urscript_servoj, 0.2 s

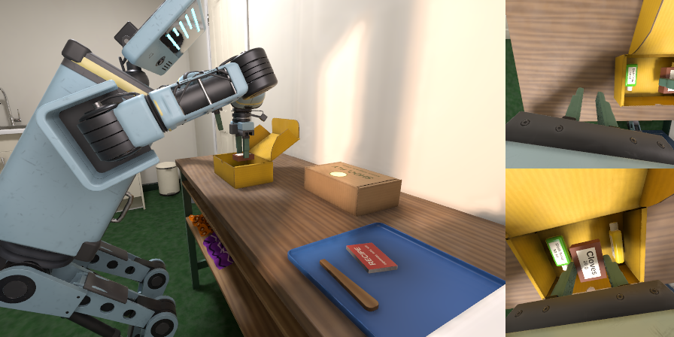R joints 145 6 -104 89 112 -80 77, 484 31 98, -1 -1 -100, 2 -100 1, 49. L joints 142 56 -86 117 99 -97 48, 475 255 181, 18 0 -98, -24 -97 -4, 24. Torso joints 306. Base. Camera 111 -840 297, 41 87 -26, 90 -43 -3
servoj([2.5249, 0.1093, -1.8234, 1.5503, 1.9592, -1.3900, 1.3371]) # right
rq_move(141) # right
servoj([2.4861, 0.9714, -1.5010, 2.0432, 1.7355, -1.7003, 0.8371]) # left
rq_move(199) # left
set_torso([0.306])
set_base([0.000, 0.000, 0.0000])

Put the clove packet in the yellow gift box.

servoj([2.4583, 0.0855, -1.8584, 1.5513, 1.8913, -1.3274, 1.3702]) # right
rq_move(145) # right
servoj([2.4858, 0.9720, -1.5007, 2.0436, 1.7356, -1.6995, 0.8368]) # left
set_base([0.000, 0.000, 0.0002])
